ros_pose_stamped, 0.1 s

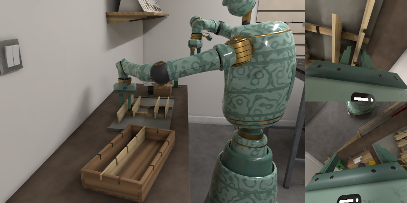R 376 -167 248, 0 0 -100, 0 100 0, 110. L 609 264 47, 0 0 -100, 95 32 0, 30. Base. Camera -68 1288 497, 43 -84 -33, -89 -45 0
right_pose: {position: {x: 0.3763, y: -0.1668, z: 0.2482}, orientation: {x: 0.001, y: -1.000, z: 0.000, w: 0.001}}
right_gripper: {position: 0.1100}
left_pose: {position: {x: 0.6091, y: 0.2642, z: 0.0474}, orientation: {x: -0.582, y: -0.813, z: -0.001, w: 0.000}}
left_gripper: {position: 0.0305}
base: {forward: 0.0000, left: 0.0000, turn_left: 0.000}

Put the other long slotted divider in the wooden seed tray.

right_pose: {position: {x: 0.3761, y: -0.1667, z: 0.2482}, orientation: {x: 0.001, y: -1.000, z: 0.000, w: 0.001}}
left_pose: {position: {x: 0.6096, y: 0.2642, z: 0.0478}, orientation: {x: -0.582, y: -0.813, z: -0.001, w: 0.000}}
left_gripper: {position: 0.0005}
base: {forward: 0.0000, left: -0.0001, turn_left: 0.000}
